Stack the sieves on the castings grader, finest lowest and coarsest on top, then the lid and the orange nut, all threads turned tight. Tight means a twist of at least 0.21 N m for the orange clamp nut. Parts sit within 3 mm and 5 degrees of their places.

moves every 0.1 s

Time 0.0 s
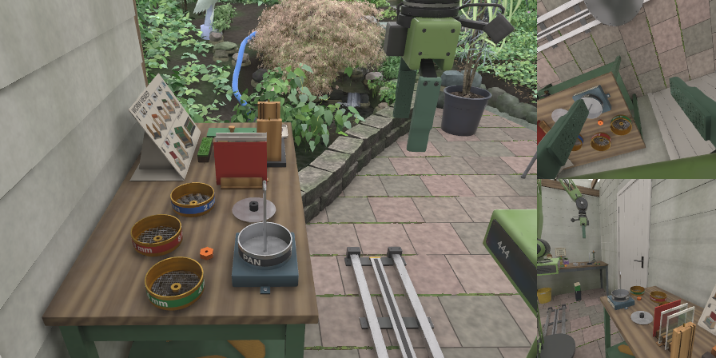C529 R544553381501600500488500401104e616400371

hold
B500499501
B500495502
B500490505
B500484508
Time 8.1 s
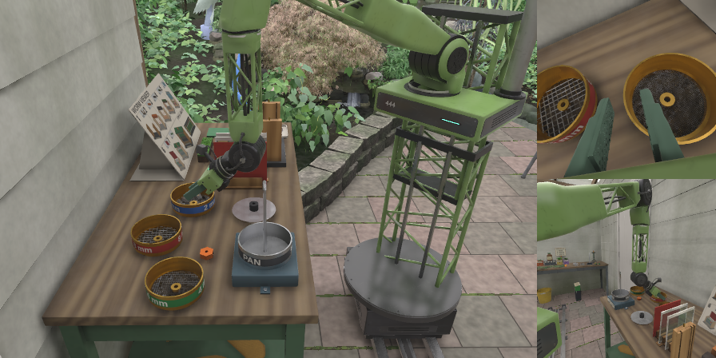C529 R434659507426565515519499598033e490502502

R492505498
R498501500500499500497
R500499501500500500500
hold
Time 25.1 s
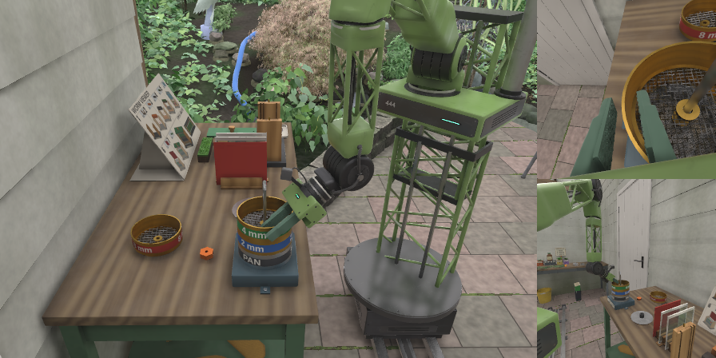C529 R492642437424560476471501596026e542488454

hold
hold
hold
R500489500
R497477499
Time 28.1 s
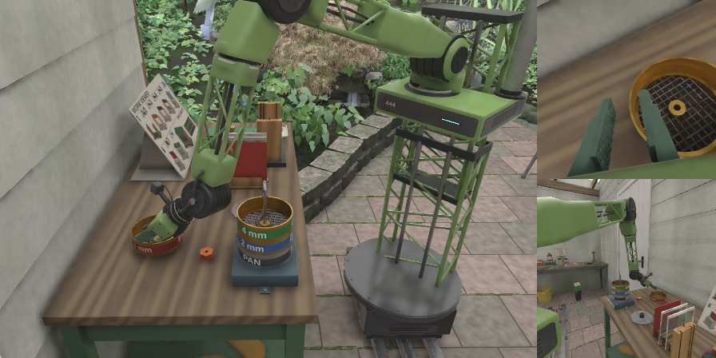C529 R412661462423561520526500597029e499517478

R493520502
R493520502501500501497
R494516502
R496512501
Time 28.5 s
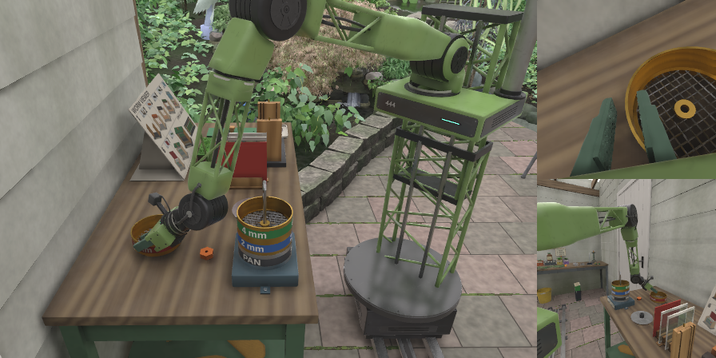C529 R410668463423560521526500597026e496525477

R497506501
hold
hold
hold
R500500500500500500474
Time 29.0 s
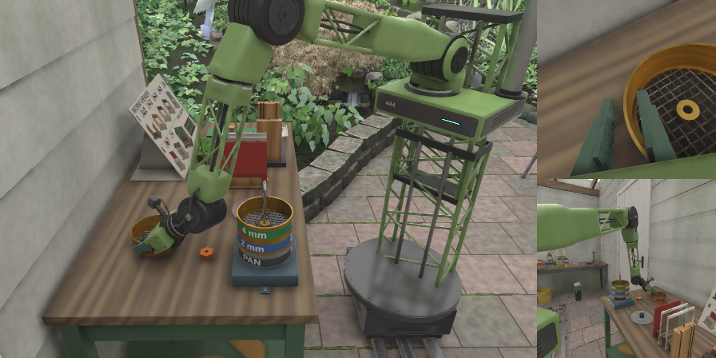C529 R409671463423560521526500597026e495527478

hold
hold
hold
hold
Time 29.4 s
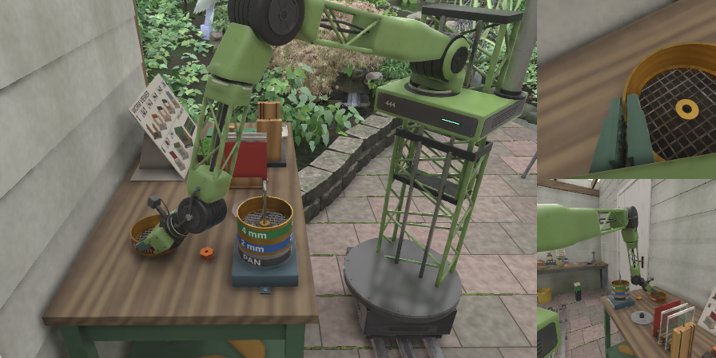C529 R409671463423560521526500597006e495527478

hold
hold
hold
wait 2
R501488500
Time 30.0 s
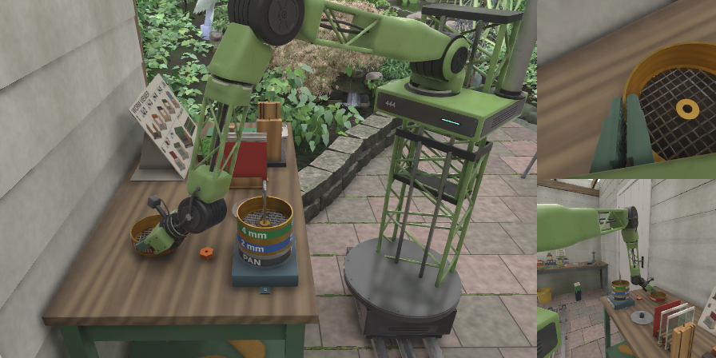C529 R409671463423560521526500597005e495527478

R502475500
R509461498500498499500
R517454495500497499500
R525451492500496500500
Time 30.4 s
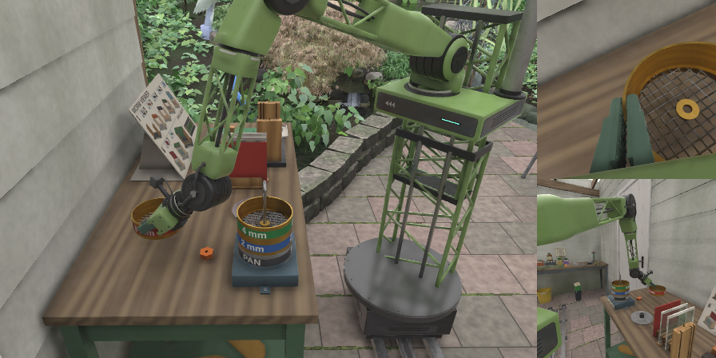C529 R412656462423561518523500597005e500512479

R532455490501495500500
R535458489501493500500
R537458489500493500500
R537458489500493500500
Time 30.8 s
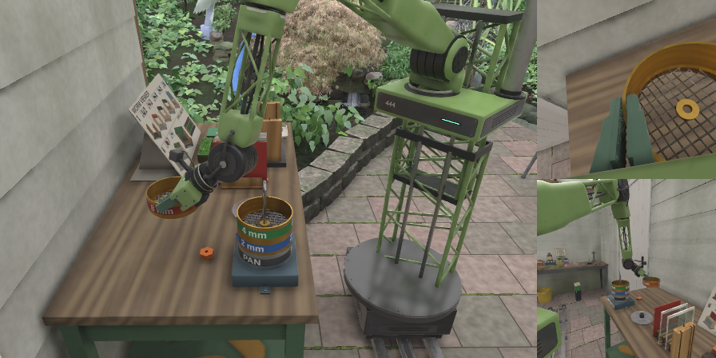C529 R427637458421561511514501599005e511492479

R538460488501493500500
R539461488501493500500
R540462488500492500500
R541464487500491500500
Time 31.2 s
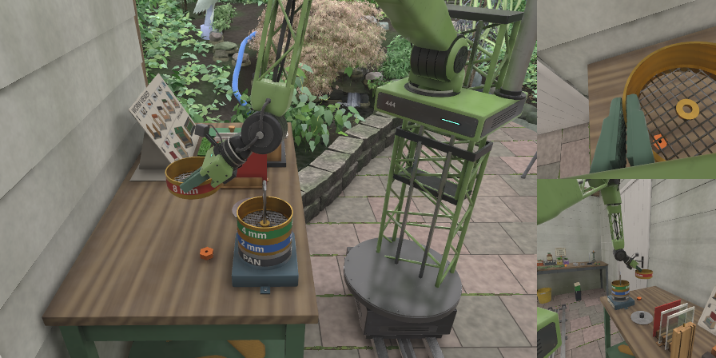C529 R446618452420560501501501600005e525474480

R543466486501491500500
R545469485501491500500
R547473484500490500500
R549478484500489500500
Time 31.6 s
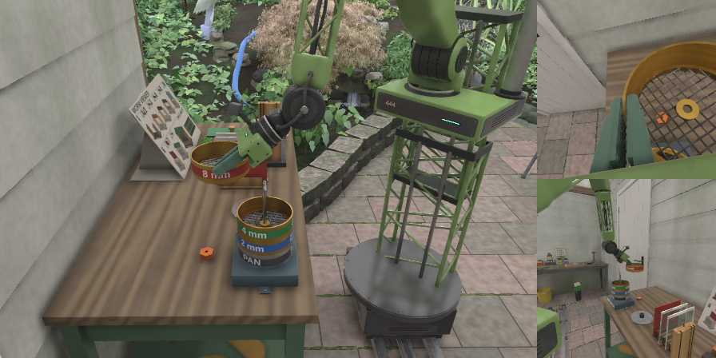C529 R463607446421560491489500599005e540460480

R551484483500489500500
R551491483500490500500
R548498484500491500500
R538503488501494500500
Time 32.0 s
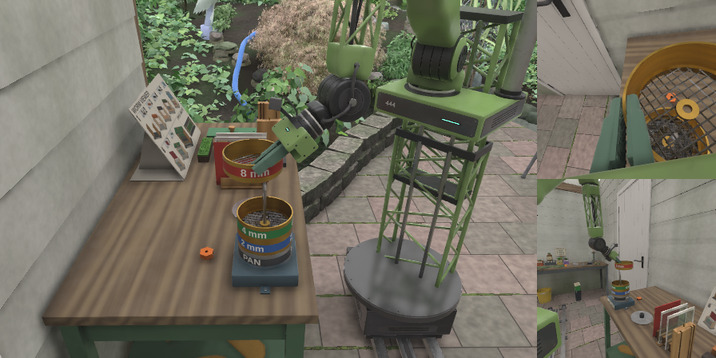C529 R487602438423560478473501596005e553453477

R525505492501496500500
R512504496
hold
hold
hold
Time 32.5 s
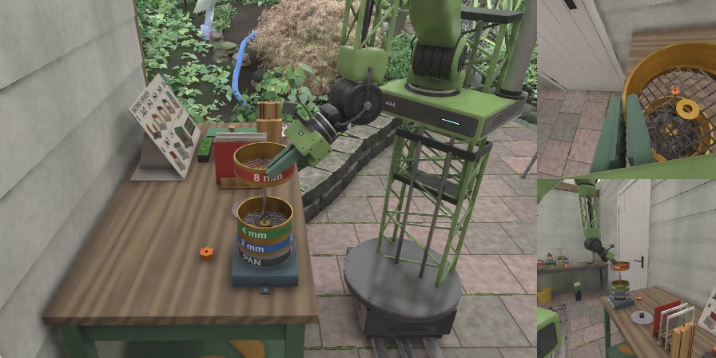C529 R492604437424560476471501596005e557453474

R500506500
R500512500
R500514500
R500513500
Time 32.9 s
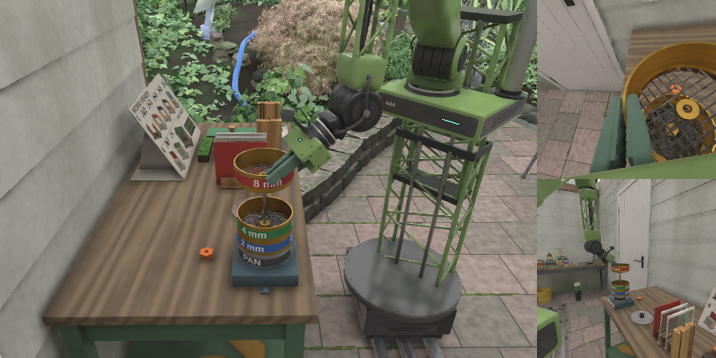C529 R492607437424560476471501596005e555457472

R500515500
R500520500
R500528501
R500536501
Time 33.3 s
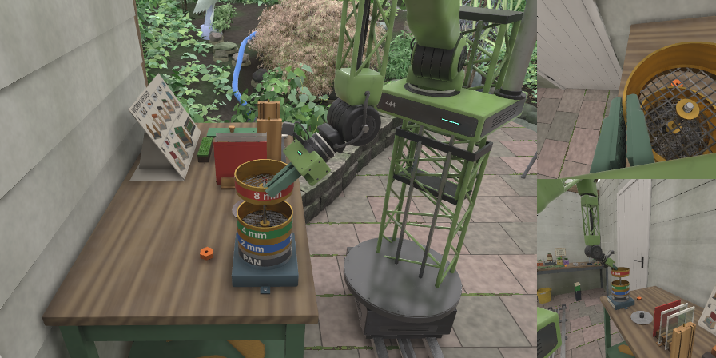C529 R492615437424560476471501596005e551465466

R500536500
R500530500
R501520500
R500513500
